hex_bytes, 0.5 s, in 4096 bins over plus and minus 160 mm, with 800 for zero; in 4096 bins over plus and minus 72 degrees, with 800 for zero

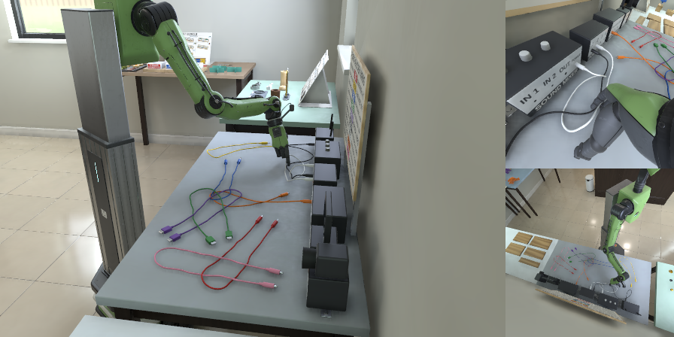R 144 630 1547, 29 91 29, 1 29 -96, 55, tips 15 -1 124, 15 95 125, 6 44 74, -10 40 66. Base. Camera 663, 0 41 91, 100 0 0

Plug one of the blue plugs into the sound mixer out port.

5D270C79D82F7D681D6E4800800800800800800800800800800800800800800800
